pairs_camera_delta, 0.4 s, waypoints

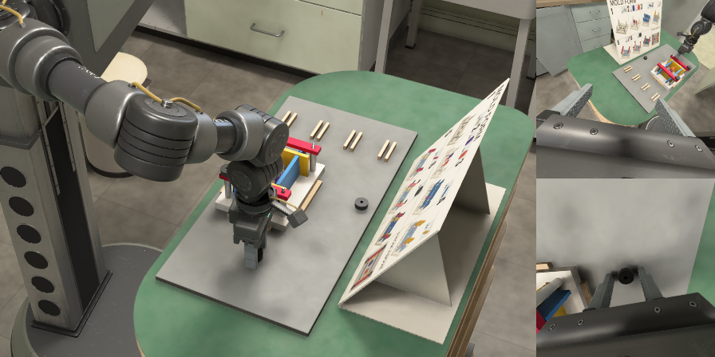R -22 135 1635, 0 73 69, -30 66 -69, 44. L 179 -474 1892, 23 96 -16, -96 19 -20, 110. Base. Camera 1246, -1 -73 -68

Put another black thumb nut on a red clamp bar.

R: position x=+0 y=+1 z=+1 rotation rx=-0.1 ry=+0.4 rz=-0.4 grip=-40 | L: position x=+0 y=+0 z=+0 | base forward=+0 left=+0 turn_left=+0.0
